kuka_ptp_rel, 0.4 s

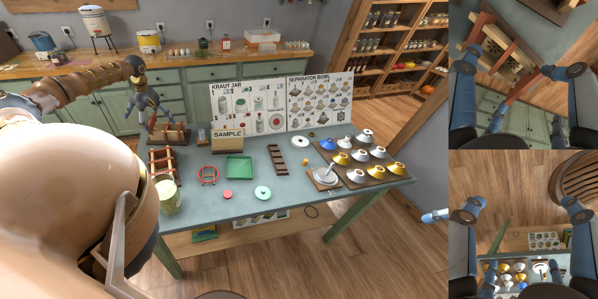R joints 62 79 -67 117 90 -115 -38, 584 -343 231, 0 0 -100, 0 100 0, 195, tips 0 -110 179, 109 0 179, 0 109 179, -109 0 179. L joints 95 93 -93 87 86 -83 26, 497 835 132, 4 14 -99, -82 -55 -12, 105, tips 0 62 178, 116 0 177, 0 -63 179, -127 0 173. Torso joints 293. Base. Head 37 44. Camera 100 52 681, 57 44 -70, 61 -79 0

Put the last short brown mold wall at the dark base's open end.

L: PTP_REL {A1 -3.52, A2 -0.19, A3 -0.78, A4 -5.63, A5 1.95, A6 -3.33, A7 -1.79}
L: GRIP(90.5)
